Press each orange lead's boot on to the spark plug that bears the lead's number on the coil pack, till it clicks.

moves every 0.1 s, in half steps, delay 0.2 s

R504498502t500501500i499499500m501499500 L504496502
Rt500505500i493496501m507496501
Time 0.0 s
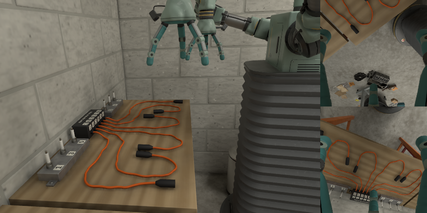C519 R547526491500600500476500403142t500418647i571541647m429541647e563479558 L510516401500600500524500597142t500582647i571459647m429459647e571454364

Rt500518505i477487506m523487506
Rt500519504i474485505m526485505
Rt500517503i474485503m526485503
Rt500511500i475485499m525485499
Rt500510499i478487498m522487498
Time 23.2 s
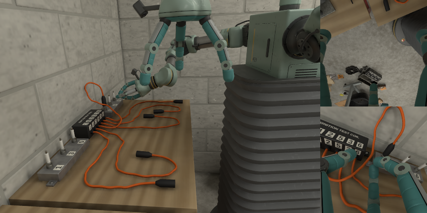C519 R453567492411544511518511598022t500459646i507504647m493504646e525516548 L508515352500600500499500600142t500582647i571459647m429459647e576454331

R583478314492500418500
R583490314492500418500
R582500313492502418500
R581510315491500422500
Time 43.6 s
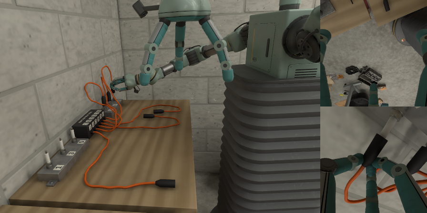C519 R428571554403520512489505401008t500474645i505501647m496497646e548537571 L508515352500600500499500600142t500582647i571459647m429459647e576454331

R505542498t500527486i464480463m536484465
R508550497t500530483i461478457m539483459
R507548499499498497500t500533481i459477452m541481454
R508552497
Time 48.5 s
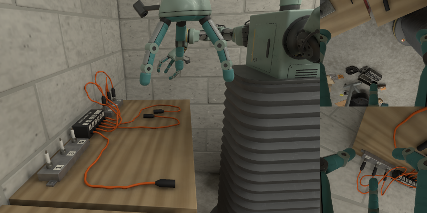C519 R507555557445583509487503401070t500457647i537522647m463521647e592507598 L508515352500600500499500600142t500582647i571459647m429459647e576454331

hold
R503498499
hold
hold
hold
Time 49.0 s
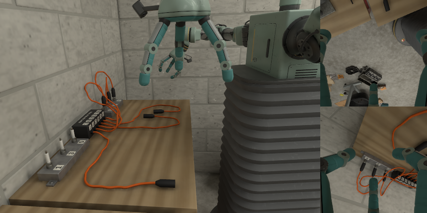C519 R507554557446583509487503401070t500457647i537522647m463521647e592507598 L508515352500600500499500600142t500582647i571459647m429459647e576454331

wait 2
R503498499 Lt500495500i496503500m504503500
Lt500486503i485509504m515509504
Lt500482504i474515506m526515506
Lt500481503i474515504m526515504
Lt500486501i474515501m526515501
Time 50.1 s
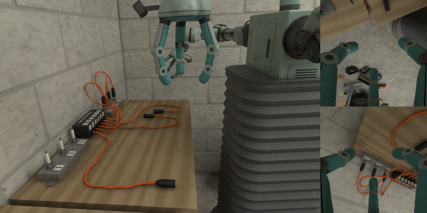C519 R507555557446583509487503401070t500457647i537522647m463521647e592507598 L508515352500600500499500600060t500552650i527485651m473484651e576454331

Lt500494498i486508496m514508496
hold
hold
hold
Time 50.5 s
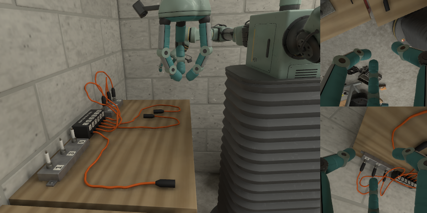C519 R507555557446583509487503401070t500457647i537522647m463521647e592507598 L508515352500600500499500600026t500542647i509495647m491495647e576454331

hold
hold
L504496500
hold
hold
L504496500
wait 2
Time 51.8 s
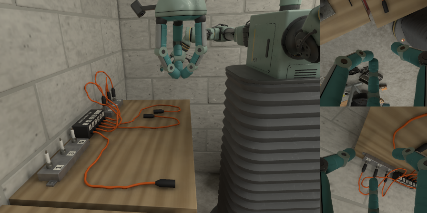C519 R512554562446583512483503402070t500457647i537522647m463521647e599507599 L504515357500600500504500600024t500541647i508495647m492495647e570454333

B501501437
B501501444
R503498499 B501501459
B500500479
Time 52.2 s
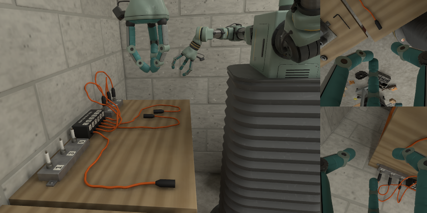C519 R532555578449583521466503406070t500457647i537522647m463521647e623507599 L489515378500600500520500598024t500541647i508495647m492495647e550454342

hold
hold
hold
hold
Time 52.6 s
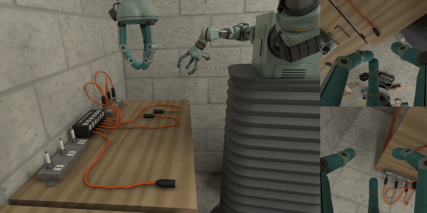C519 R536555581450583523463503407070t500457647i537522647m463521647e629507599 L486515382500600500524500597024t500541647i508495647m492495647e546454345

hold
hold
hold
hold
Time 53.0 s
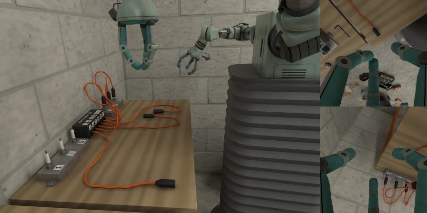C519 R536555581450583523463503407070t500457647i537522647m463521647e629507599 L486515382500600500524500597024t500541647i508495647m492495647e546454345

hold
L503498499502500501500
L504500502506498501500
L505500502511494500500
L507500505516492503500e506510485
L508500508521488503500e512512481
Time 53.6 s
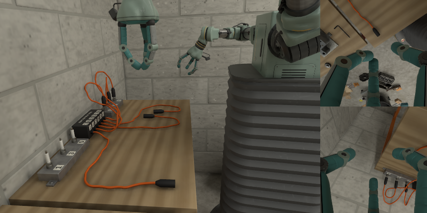C519 R536555581450583523463503407070t500457647i537522647m463521647e629507599 L486515382500600501524499597024t500541647i508495647m492495647e547455344

L509500510527484503500e516516474
L510500513534482502500e519524467
L510498517540478502500e524532460
L507494523549474502500e526540455
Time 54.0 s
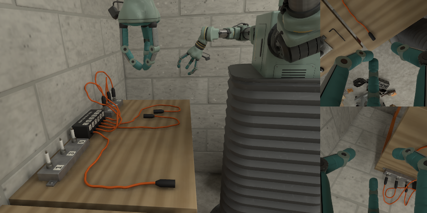C519 R536555581450583523463503407070t500457647i537522647m463521647e629507599 L487516384498599512517488598024t500541647i508495647m492495647e549457340

L508488527556470501500e530546452
L506482531562466499500e531554448
L504474535569464497500e532562446
L503466538574462495500e533572445
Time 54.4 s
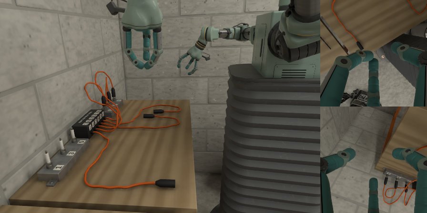C519 R536555581450583523463503407070t500457647i537522647m463521647e629507599 L488515388494593536505464593024t500541647i508495647m492495647e554463332

L498456539582460492500e535580445
L497444538589458486500e531590448
L492432534596456481500e532598451
L489424526602456472500e528610456
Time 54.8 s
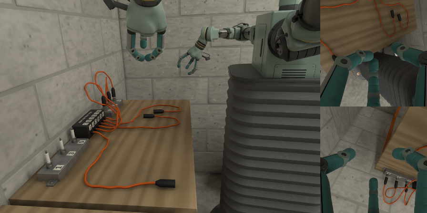C519 R536555581450583523463503407070t500457647i537522647m463521647e629507599 L487509395486573567486432572024t500541647i508495647m492495647e560475324

L486416516607456464500e523620462
L481416505612460453500e518632469
L479420493619466443500
Re496498500 L474430484624474430500e502650490
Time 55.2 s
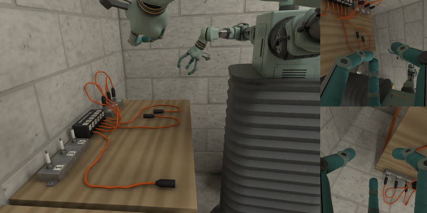C519 R536555581450583523463503407070t500457647i537522647m463521647e629507599 L485497400474533591463410522024t500541647i508495647m492495647e564492317

L473448482626488416500e491660505
L472470490628506403500e475662522
L469492511627528394500
L463512539622546390500
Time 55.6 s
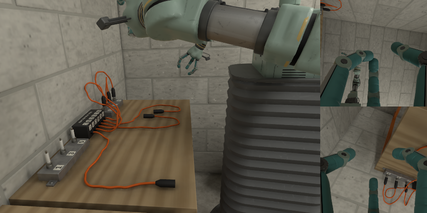C519 R536555581450583523463503407070t500457647i537522647m463521647e629507599 L480485397464483592434435462024t500541647i508496647m492496647e564515317

L456526570618562386500
L445536607610570384500
L432550647596572380500
L421562681574564382500
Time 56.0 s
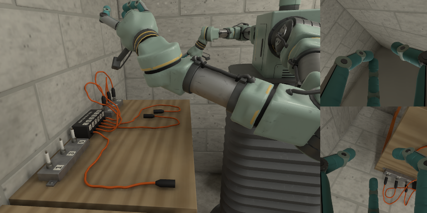C519 R536555581450583523463503407070t500457647i537522647m463521647e629507599 L474486402462449577408511462023t500541647i508496647m492496647e554539327

L421576701549554388500
L428588709522540399500
L444602707500530410500
L460614707480524421500e418510613
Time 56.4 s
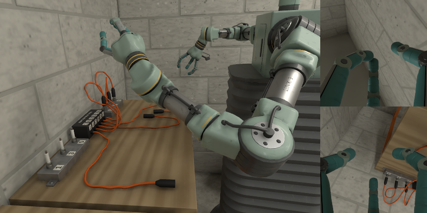C519 R536555581450583523463503407070t500457647i537522647m463521647e629507599 L461496428453445569429570508023t500541647i508496647m492496647e538553347

L480628712464522432500e422500614
L499640722449524443500e421492625
L523650733434528456500e422484638
L549656742421534470500e423472652
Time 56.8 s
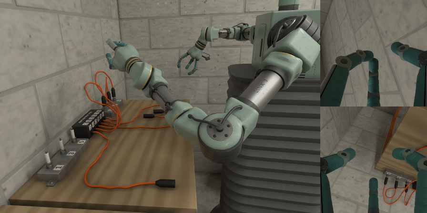C519 R536555581450583523463503407070t500457647i537522647m463521647e629507599 L454514461446472579465593509023t500541647i508496647m492496647e526555365

L576660741411542485500e426458664
L600658727406550496500e433442669
L615650696403554501500e443430670
L620638655405552502500e455420659
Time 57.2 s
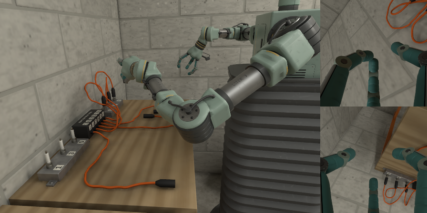C519 R536555581450583523463503407070t500457647i537522647m463521647e629507599 L461539499459514590480595476023t500541647i508496647m492496647e515551388

L614620609409546499500e465414644
L598604565415536495500e473410626
L579586528420526493500e481408608
L560568498425514491500
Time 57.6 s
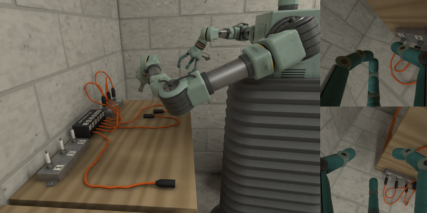C519 R536555581450583523463503407070t500457647i537522647m463521647e629507599 L479562523483557581468574441023t500541647i508496647m492496647e508539411

L541552476429502493500
L526536461433494493500
L515524452438486497500
L505512448444482498500e504428552
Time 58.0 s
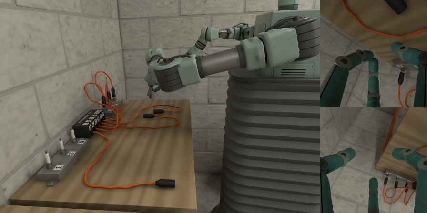C519 R536555581450583523463503407070t500457647i537522647m463521647e629507599 L489574523492584554465548419023t500541647i508496647m492496647e507526423

L500504445451480503500
L495498447457480503500
L491492450463482506500
L491490457469482506500
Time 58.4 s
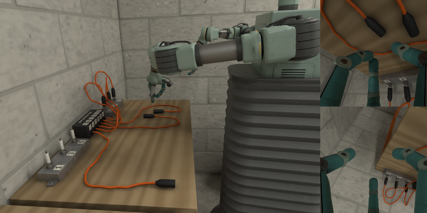C519 R536555581450583523463503407070t500457647i537522647m463521647e629507599 L490577515489596526474523406023t500541647i508496647m492496647e507516430

L491488461473484506500
L492488468481488505500
L493488475485490504500
L495492482490494502500
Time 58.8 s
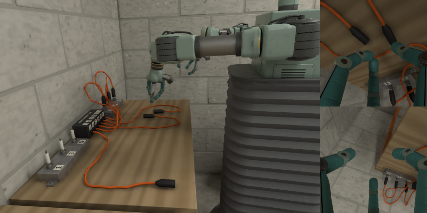C519 R536555581450583523463503407070t500457647i537522647m463521647e629507599 L488576508485598509482506402023t500541647i508496647m492496647e507510434

L500494489
hold
hold
hold
